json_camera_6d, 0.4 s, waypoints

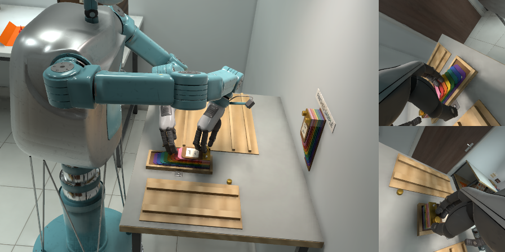R 55 63 1243, -8 83 56, -65 38 -66, 21, tips 15 29 124, 24 65 125, 6 65 125. L -53 57 1268, 24 81 53, 4 -55 83, 65, tips 15 -7 124, 21 -86 125, 4 -86 125. Base. Camera 808, 7 -82 -56
{"right": {"position": [0.055, 0.063, 1.243], "rotation": [0.759, 0.411, -0.505, -0.647, 0.385, -0.658], "gripper": 0.021, "thumb": [0.015, 0.029, 0.124], "index": [0.024, 0.065, 0.125], "middle": [0.006, 0.065, 0.125]}, "left": {"position": [-0.053, 0.057, 1.268], "rotation": [-0.971, 0.174, 0.165, 0.042, -0.555, 0.831], "gripper": 0.065, "thumb": [0.015, -0.007, 0.124], "index": [0.021, -0.086, 0.125], "middle": [0.004, -0.086, 0.125]}, "base": [0.000, 0.000, 0.000]}

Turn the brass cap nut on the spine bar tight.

{"right": {"position": [0.054, 0.063, 1.243], "rotation": [0.758, 0.411, -0.506, -0.648, 0.384, -0.658], "gripper": 0.012, "thumb": [0.015, 0.033, 0.124], "index": [0.024, 0.060, 0.125], "middle": [0.006, 0.060, 0.125]}, "left": {"position": [-0.053, 0.059, 1.269], "rotation": [-0.972, 0.171, 0.164, 0.041, -0.558, 0.829], "gripper": 0.066, "thumb": [0.015, -0.006, 0.125], "index": [0.021, -0.087, 0.125], "middle": [0.005, -0.088, 0.126]}, "base": [0.000, 0.000, 0.000]}
